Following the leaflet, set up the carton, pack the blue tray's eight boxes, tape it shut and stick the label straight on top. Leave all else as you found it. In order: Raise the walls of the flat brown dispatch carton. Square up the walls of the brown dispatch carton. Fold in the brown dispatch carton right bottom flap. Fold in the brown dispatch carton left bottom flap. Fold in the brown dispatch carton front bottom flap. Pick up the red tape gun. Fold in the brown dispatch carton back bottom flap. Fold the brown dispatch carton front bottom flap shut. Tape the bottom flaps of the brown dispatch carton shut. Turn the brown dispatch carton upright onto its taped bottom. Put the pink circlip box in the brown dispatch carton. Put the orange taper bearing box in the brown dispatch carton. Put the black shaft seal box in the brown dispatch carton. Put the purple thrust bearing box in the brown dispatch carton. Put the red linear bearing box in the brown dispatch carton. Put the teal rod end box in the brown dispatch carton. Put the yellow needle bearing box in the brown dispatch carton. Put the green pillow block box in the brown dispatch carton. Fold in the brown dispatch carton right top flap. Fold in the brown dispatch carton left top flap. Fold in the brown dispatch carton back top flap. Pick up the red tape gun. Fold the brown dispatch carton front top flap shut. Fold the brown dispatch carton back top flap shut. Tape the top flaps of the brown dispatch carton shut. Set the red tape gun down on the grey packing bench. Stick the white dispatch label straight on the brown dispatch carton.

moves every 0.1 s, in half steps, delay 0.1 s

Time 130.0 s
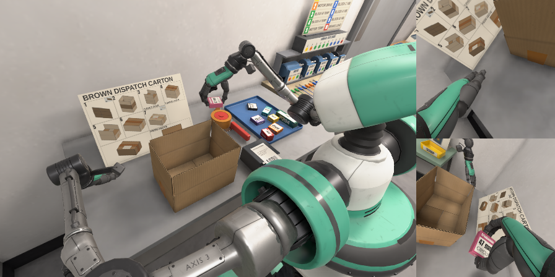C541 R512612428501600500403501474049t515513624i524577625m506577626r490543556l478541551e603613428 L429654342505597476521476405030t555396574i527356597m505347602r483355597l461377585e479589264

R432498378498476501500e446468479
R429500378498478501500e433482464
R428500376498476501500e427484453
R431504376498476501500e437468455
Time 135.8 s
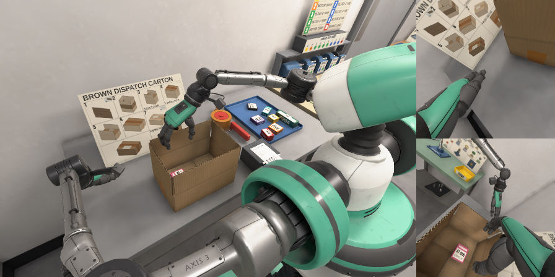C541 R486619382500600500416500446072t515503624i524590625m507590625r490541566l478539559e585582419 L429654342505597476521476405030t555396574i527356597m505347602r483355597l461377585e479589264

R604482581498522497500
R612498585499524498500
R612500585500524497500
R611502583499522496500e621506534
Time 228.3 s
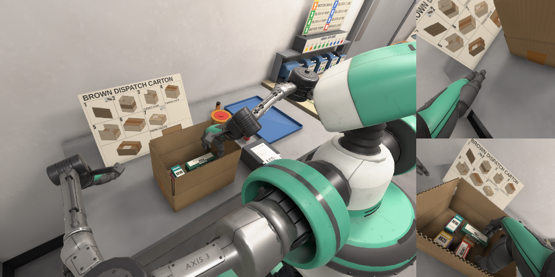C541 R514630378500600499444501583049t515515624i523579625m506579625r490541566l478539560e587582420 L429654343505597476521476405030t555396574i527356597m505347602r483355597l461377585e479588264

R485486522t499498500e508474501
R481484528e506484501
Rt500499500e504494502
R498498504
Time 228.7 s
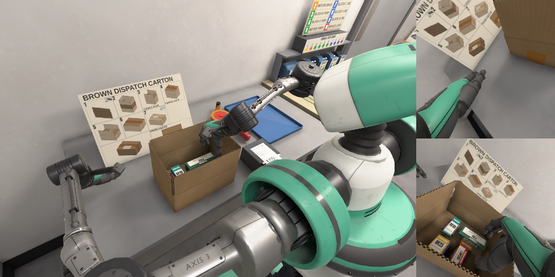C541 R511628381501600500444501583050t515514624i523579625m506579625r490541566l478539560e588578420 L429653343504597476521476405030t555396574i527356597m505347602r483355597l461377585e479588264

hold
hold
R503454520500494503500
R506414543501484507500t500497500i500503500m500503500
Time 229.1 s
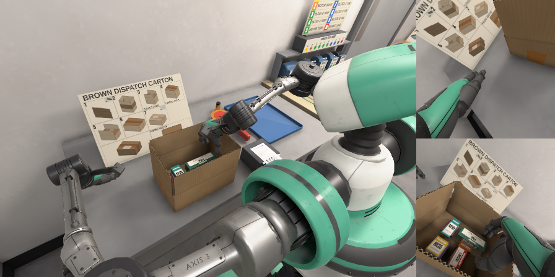C541 R511627382501600499443501582050t515514624i523579625m506579625r490540566l478539560e588578420 L429654343505597476521476405030t555396574i527356597m505347602r483355597l461377585e479588264

R520418568502466516500t500492500i500509500m500509500
R537452580503448523500t500487500i500514500m500514500e635512572
R550476586504438528500t500484500i500515500m500516500e664534569
R551488584505436529500t500483499i500513500m500517500
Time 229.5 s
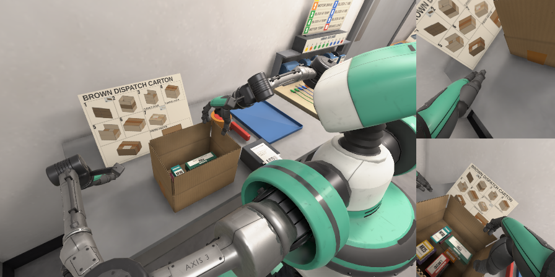C541 R515613396488599499423491563072t515504625i523591625m506591625r490540566l479539560e606576430 L429654343505597476521476405030t555396574i527356597m505347602r483355597l461377585e479588264

R550496583504436528500t500487499i500509500m500513500
R547502583505438526500i500506500
R542510579504444525500i500504499
R537516576503448523500
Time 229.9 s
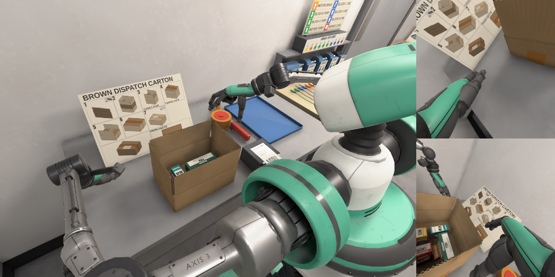C541 R525612414470595494407472523096t515489623i523603625m506606625r490540566l478539560e639587437 L429654343505597476521476405030t555396574i527356597m505347602r483355597l461377585e479588264

R532522576502452522500t500499500
R529528576502456522500
R528534575502456522500e517568489
R530540583505450522500e490586490
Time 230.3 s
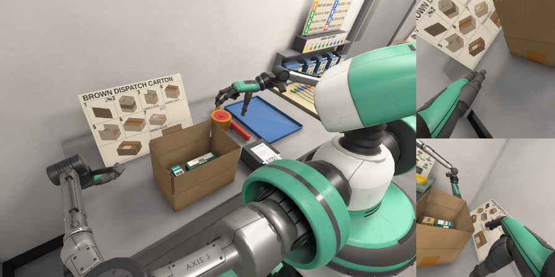C541 R531617429459590484410458491096t515487623i523605624m506606625r490540566l478539560e654596434 L429654343505597476521476405030t555396574i527356597m505347602r483355597l461377585e479588264

R534550595504442525500e462584494
R531544585503446523500
R523534561502460519500
R513518533503476510500
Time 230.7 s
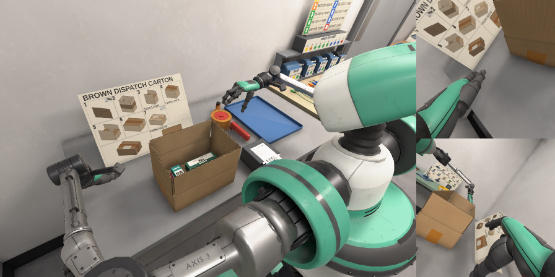C541 R538625446453583470427444460096t515488623i523605624m506606625r490540566l478539560e649612433 L429654343505597476521476405030t555396574i527356597m505347602r483355597l461377585e479588264

hold
hold
R499500498
hold
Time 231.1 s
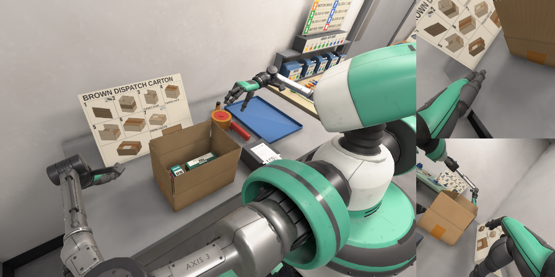C541 R539627449453582467432442454096t515488623i523605624m506606625r490540566l478539560e645614433 L429654343505597476521476405030t555396574i527356597m505347602r483355597l461377585e479588264

hold
Rt500499500i500502499
Rt500493497i500509495m500505497r499501505l501500502
Rt498485492i499517490m499513492r498511532l500501518
Rt500481487i498522485m499518487r496548548l496525542
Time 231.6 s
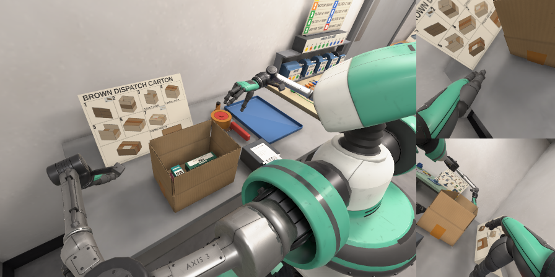C541 R539627449453582467432443454096t515485622i523606624m506608625r490541567l479539560e644614433 L429654343505597476521476405030t555396574i527356597m505347602r483355597l461377585e479588264

Rt502483487i498515488m498517487r497584531l491565536
Rt502490491i499510490m499512491r500571508l488582504
Rt499496496i500505494m499506495l494555486
Rr501516492l500524482
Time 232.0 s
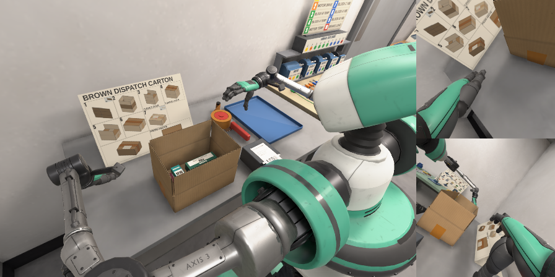C541 R539627449453582467432443454096t516465608i521627610m504628610r487615612l470599603e644614433 L429654343505597476521476405030t555396574i527356597m505347602r483355597l461377585e479588264

Rt499500499l502508491
R502492499t501500499e496508495 L500492500
R500476497e484514487 L500478500e502492496
R500458497501500502500e474508477 L502458499503500500500e503486495
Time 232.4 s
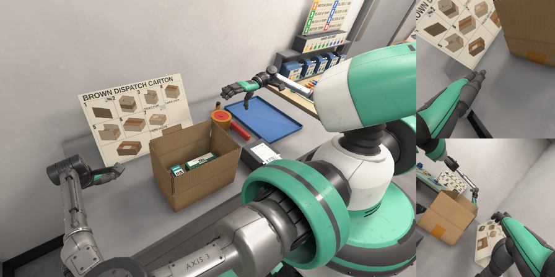C541 R539626449453582467432443454096t515464606i521629607m504630608r488631605l470624584e643615432 L429653343505597476521476405030t555396574i527356597m505347602r483355597l461377585e479587264

R502446499e469494474 L502446496e505482493
R503442498e467484475 L502442499501500502500e503484498
R502452499e470478478 L502454499e503490500
R498460501e474474480 L500460500e502492503
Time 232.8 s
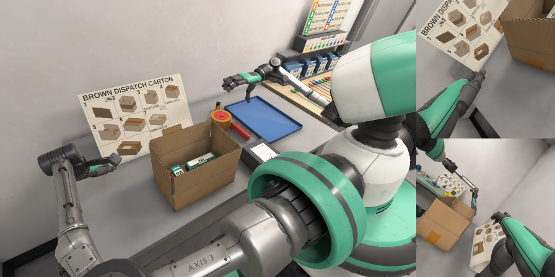C541 R539616448452582468433442454096t515464606i521629607m504630608r488631604l469625584e638614428 L429643343504597478521477405030t555396574i527356597m505347602r483355597l461377585e479584263

R498462501e474472480 L498458501e504490505
R498460501e471470479 L500462500e502490506
R500466500e473470478 L502468499499500498500e503490508
R500484500499500498500e475480479 L502482499e503496508
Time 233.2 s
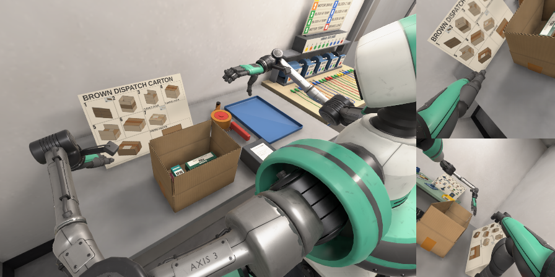C541 R539607449452582468432442454096t515464606i521629607m504630608r488631604l469625584e633608424 L429634343504597477521477405030t555396574i527356597m505347602r483355597l461377585e480582264

R498498501e482496486 L500496500
Re491504495
L500502503
hold
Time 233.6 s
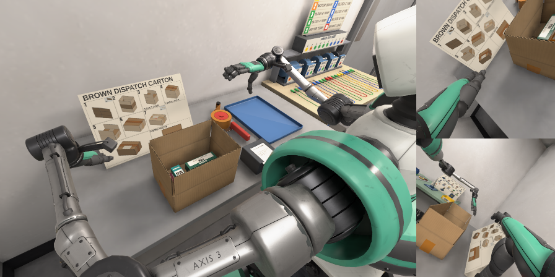C541 R539606448453582467432442455096t515464606i521629607m504630608r488631604l469625584e629606421 L429632342505597477521476405030t555396574i527356597m505347602r483355597l461377585e481582265

hold
B499502500
B496507500
L499498498 B492514500
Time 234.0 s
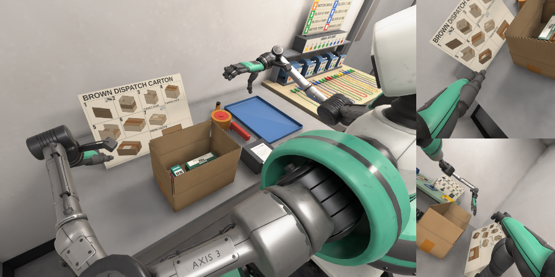C541 R539605449453582467432442454096t515464606i521629607m504630608r488631604l469625584e629606421 L429632343505597477521476405030t555396574i527356597m505347602r483355597l461377585e480582265

L498500494500500500500 B487522500
B483528499
L498500494 B480534499
B478538499
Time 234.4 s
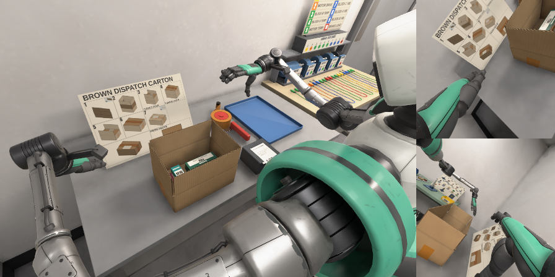C541 R535606440453582467432442455096t515464606i521629607m504630608r488631604l470625584e625606412 L425632334505597476521476405030t555396574i527356597m505347602r483355597l461377585e476582256

B477540499
B476541499
B476541500
B477539499
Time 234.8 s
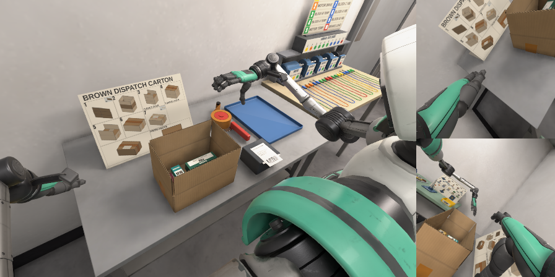C541 R527605423453582467432443455096t515464606i521629607m504630608r488631604l470624584e617606395 L417632317505597476521476405030t555396574i527356597m505347602r483355597l461377585e468582239

B480535499
Rl500501499 B483530499
B486524500
B490517500
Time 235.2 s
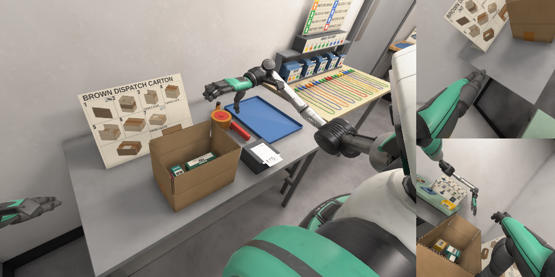C541 R520605407453582468432443455096t515464606i521629607m504630608r488631604l470625584e610606379 L409632301505597477520476405030t555396574i527356597m505347602r483355597l461377585e461582224

B495509500
hold
hold
hold
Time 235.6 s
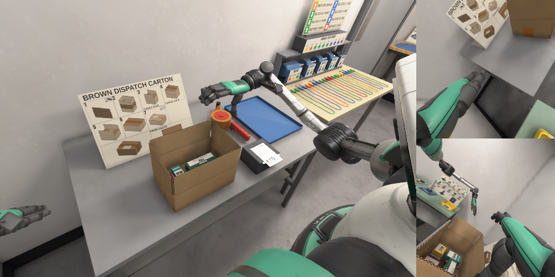C541 R517605402453582468432443455096t515464606i521629607m504630608r488631604l469625583e608606374 L407632297505597477520476405030t555396574i527356597m505347602r483355597l461377585e458582219

hold
hold
R498510497 L536496533503518500500
R499524498 L573492570507538499500
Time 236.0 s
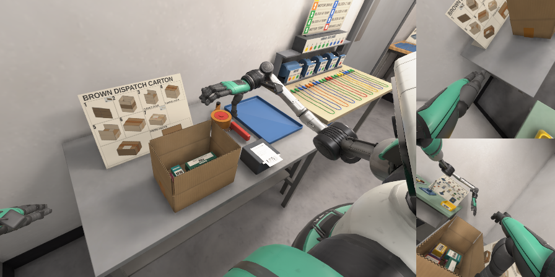C541 R518605402453582467432443455096t515464606i521629607m504630608r488631604l469625583e608606374 L407632297505597476520476405030t555396574i527356597m505347602r483355597l461377585e458582219

R500534500 L590490589507548499500
R499532498 L589488590507548499500
R498530497 L589488588508546497500
R496528495503500500500 L587490584508546497500
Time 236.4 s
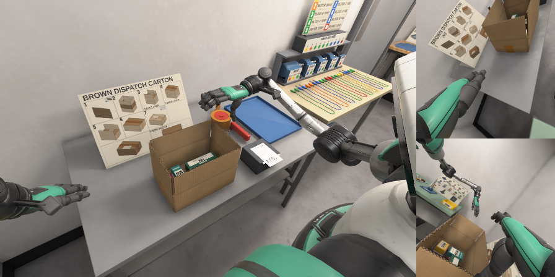C541 R517611402453582467432442455096t515464606i521629607m504630608r488631604l469625583e608608373 L424630313498598481491480402030t555396574i527356597m504347602r483355597l461377585e458590227

R498530497 L587490584509546498500
R498530497 L584490581507544499500
R499522498 L569492565506536498500
R496518498 L550498547504524499500
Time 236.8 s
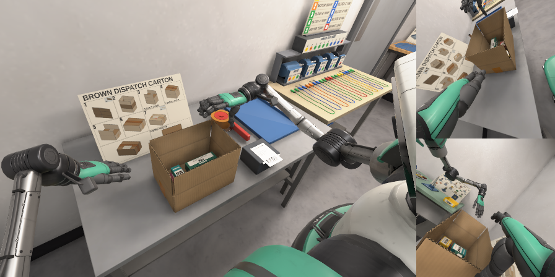C541 R516617402452582468432443454096t515464606i521629607m504630608r488631604l469625583e608610371 L442629331494599487459486410030t555396574i527356597m504347602r483355597l461377585e457598241

R478526485 L543516535
R462536471500498500500 L545532531502504499500
R470526478 L530528519
R488510491
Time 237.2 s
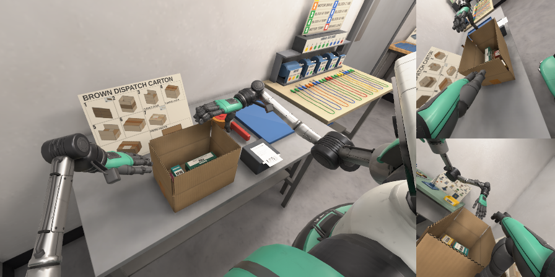C541 R512623399453582468432443454096t515464606i521629607m504630608r488631604l469625583e606612370 L452631340494599489449488415030t555396574i527356597m504347602r483355597l461377585e459602249

hold
R502498499
hold
hold
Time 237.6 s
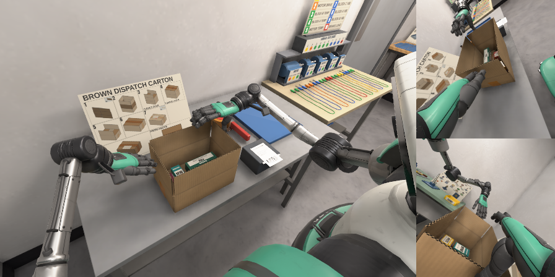C541 R511625398453582468432443454096t515464606i521629607m504630608r488631604l469625583e605613369 L453633341494599490449488415030t555396574i527356597m504347602r483355597l461377585e459602249

hold
L498498501
hold
hold
hold
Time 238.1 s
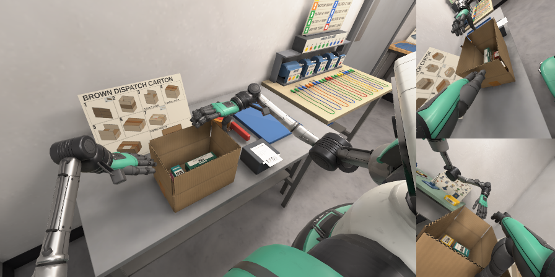C541 R511625398453582468432443454096t515464606i521629607m504630608r488631604l469625583e605613369 L453633341494599490449488415030t555396574i527356597m504347602r483355597l461377585e459602249

R483498488 L521500514
R466498476 L542500528
R462500474 L548504531
R468504479 L539510527m500499499
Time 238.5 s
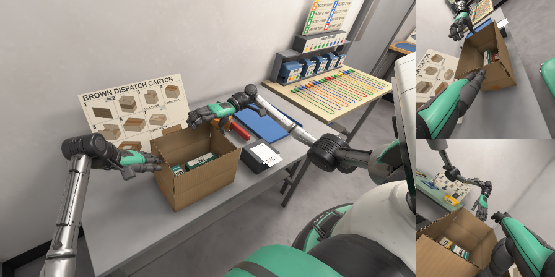C541 R507625395453582468432443454096t515463605i521629607m504630608r488631604l469625583e603613368 L458633344494599490449488415029t555396574i526357597m504347603r483355597l461377585e460603251

R471508479t499501501 L536516523500500500500m500499498
R471512479 L533522522m500498498
R472516481 L530528519
R476522483t499501501 L528534519m501497496
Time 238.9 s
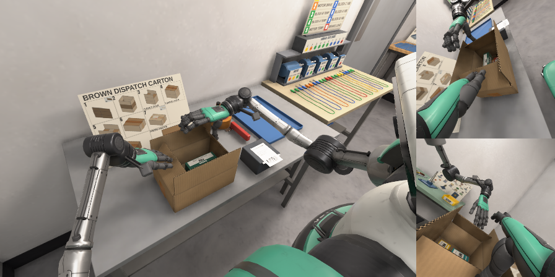C541 R501626391453582468432443454096t515463605i521629607m504630608r488631604l469625583e600614367 L465636349494599490449488415029t555396574i527356597m504349605r483355597l461377585e461606255

R478526485 L522538515m501499498
R479530486t499501502 L518542514m502499498
R483534488 L512544509m502497495
R487536490t499502502 L508546507m502497496
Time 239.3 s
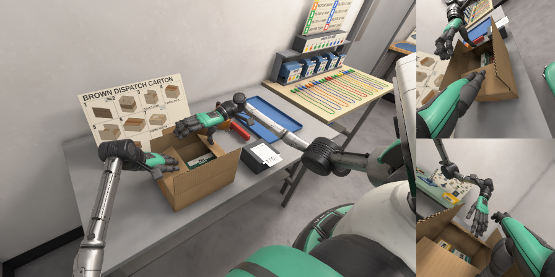C541 R497632388453583468432444453096t515463606i521629607m504630608r488631604l469625583e597615365 L470645352494599491449489415030t555396574i527356597m504347602r483355597l461377585e464610257

R491538495 L503548500m502497497
R493536498 L495540497m501496496
R496526498 L472496481m501498498
L454446465498500501500m500501501
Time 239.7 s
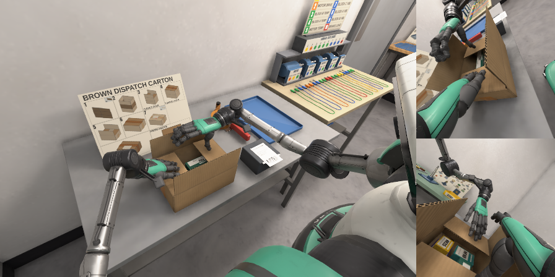C541 R495637387453583468432444453096t515463606i521629607m504630608r488631604l469625583e596616364 L469651352495599491449489415032t555396574i527356596m505342596r483355597l461377585e465611256

L458416449504498499500m499502502
R499506498500500500500 L481414441512496493500m499503503
R496512495507500492500 L526430439523492487500m499503504e490470401
R492518493512500483500 L567448440530488484500
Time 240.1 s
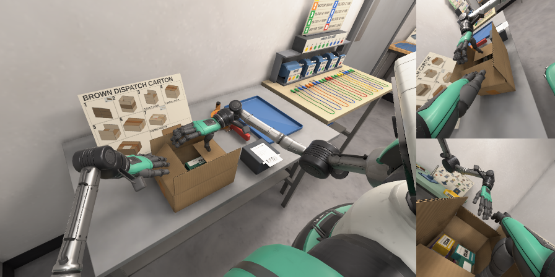C541 R495638387454583469431445453096t515463606i521629607m504630608r488631604l469625583e595616364 L463635342497600498450497413031t555396574i527356596m505344598r483355597l461377585e461606246

R492522493515500478500 L591462444534488481500m500502503
R491524495517500476500 L601472456532490482500e515448389
R492524496517500476500 L604492487524492486500e513474442
R492524496517500476500 L603516518515496490500
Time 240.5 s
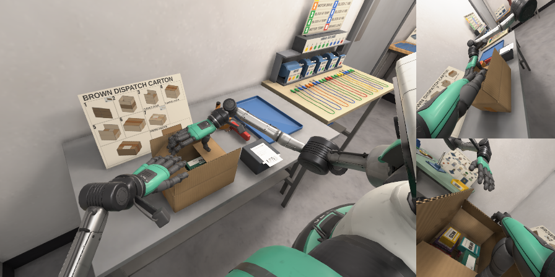C541 R494643386469593480423463448096t515464606i521630607m504630608r488631604l469625583e594614365 L483627332508598521459522412030t555396574i527356596m505347602r483355597l461377585e463597222

R493526498517500476500e490484510 L584546536508498494500
R494526499516500475500 L562560537
R497526500516500475500t500502502 L534546524
R498526497515500478500i499500501 L512518509
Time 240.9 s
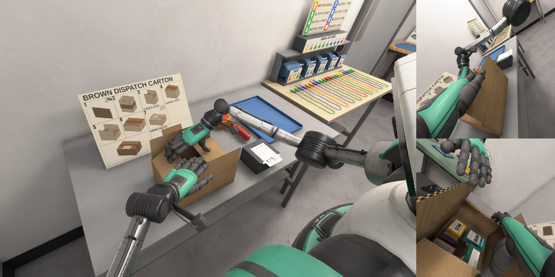C541 R493647386487599491418485445096t515464606i521630606m504631607r488631604l469625583e591610367 L499636339511596526461528412030t555396574i527356596m505347602r483355597l461377585e466606224

R499518498510500487500
R500512500503500495500t499501501m501499502
Ri500499501m501498502
hold
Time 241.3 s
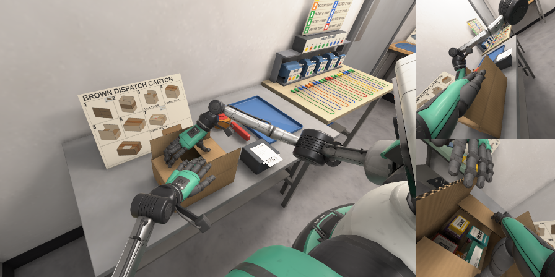C541 R493649386495600497417494444096t515464607i521631607m504632607r488631604l469625583e588608367 L500637339511596526461528412030t555396574i527356596m504347602r483355597l461377585e467608225

hold
Ri500499501
Rm500497502 L495502507
Rt499501500 L486502518497500500500
Ri500498500 L481502528
L479504529498500501500
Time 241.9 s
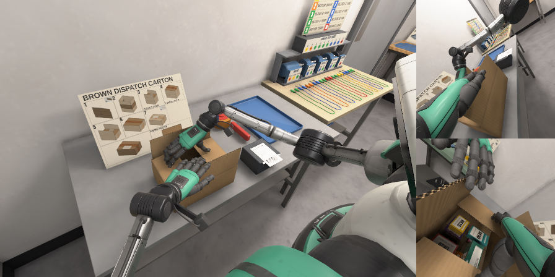C541 R493649386495600498417494444096t515464606i521630607m504631608r488631604l469625583e588608367 L499638341511596525461528412030t555396574i527356596m505347602r483355597l461377585e467609227

L479506529498500501500
Rm500497502 L479510529
L479514529i497501501
Rt500501502 L479516529496498501500
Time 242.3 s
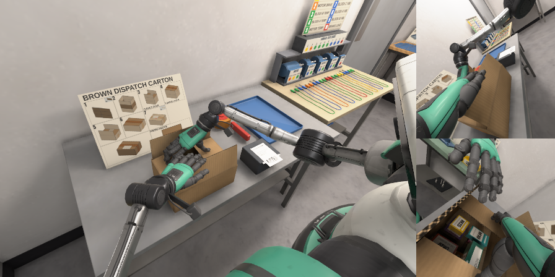C541 R493649386495600498417494444096t515463605i521629607m504631608r488631604l469625583e588608367 L495638346511596525460527412030t555396574i530356596m505347602r483355597l461377585e467612233

Ri500501500m501498502 L481520530i495501502
R501508502t500502502m502498502 L481524528i494502503
R501484502 L483522521494496502500i491503504
R500442500 L489516511i490503505
